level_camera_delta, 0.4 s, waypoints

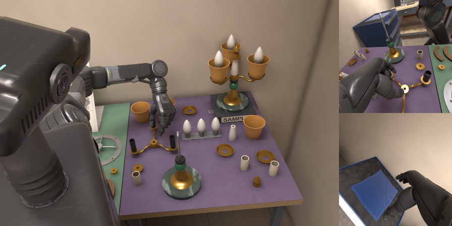R 307 300 -104, 0 100 0, 93 0 37, 96, tips 15 -12 123, 21 106 124, 4 106 125, -13 107 122, -28 104 102. L -107 711 800, -31 93 -22, -55 1 83, 34, tips 15 -13 125, 15 -79 126, 6 -44 75, -10 -41 66, -22 -39 60. Base. Camera 811, -5 62 78, 100 8 0

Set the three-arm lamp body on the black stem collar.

R501500500500500501500 L483535509501502500499t500499500i500500500m500500500r500500500l500500500 B500500500
